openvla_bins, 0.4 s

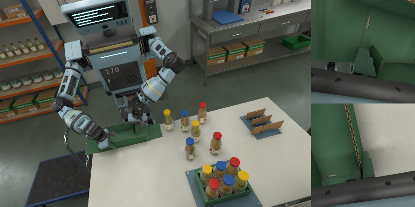R -256 266 1027, 39 61 69, 19 68 -71, 2. L -123 170 1095, -9 80 59, -98 3 -20, 0. Base. Camera 878, -15 -72 -68

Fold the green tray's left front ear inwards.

128 128 128 128 128 128 0 101 129 136 152 121 130 0 128 128 128
